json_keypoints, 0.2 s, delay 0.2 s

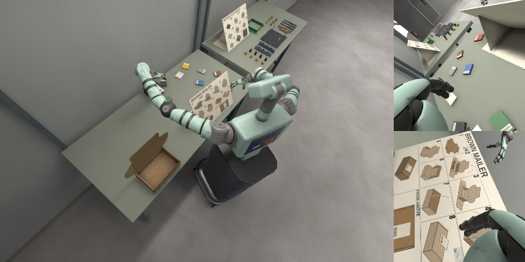R 427 -194 988, 17 -3 -99, 45 89 5, 81, tips 13 -10 103, 18 89 104, 4 89 105. L 611 368 1055, 0 0 -100, -36 93 0, 81, tips 12 23 96, 18 -102 96, 3 -103 97. Base. Camera -262 628 2045, 39 -30 -87, -44 -89 11
{"right": {"points": [407.3, -190.1, 1106.2, 404.8, -238.6, 985.5, 449.9, -148.9, 990.4], "thumb": [12.5, -10.3, 103.1], "index": [17.8, 88.8, 104.4], "middle": [3.9, 88.7, 105.2]}, "left": {"points": [610.9, 367.4, 1174.9, 592.6, 414.5, 1055.0, 628.7, 320.6, 1054.8], "thumb": [11.6, 22.9, 95.6], "index": [18.0, -102.3, 95.8], "middle": [3.5, -102.8, 97.3]}, "base": [0.0, 0.0, 0.000]}

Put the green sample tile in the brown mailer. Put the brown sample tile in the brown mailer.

{"right": {"points": [407.1, -189.3, 1106.3, 404.7, -238.1, 985.7, 449.8, -148.3, 990.4], "thumb": [12.7, -9.5, 103.1], "index": [17.8, 88.3, 104.2], "middle": [3.9, 88.9, 105.1]}, "left": {"points": [610.7, 368.2, 1174.7, 592.5, 415.0, 1054.7, 628.6, 321.1, 1054.8], "thumb": [12.7, 23.3, 95.2], "middle": [3.5, -102.1, 97.8]}, "base": [35.2, -56.8, -0.063]}
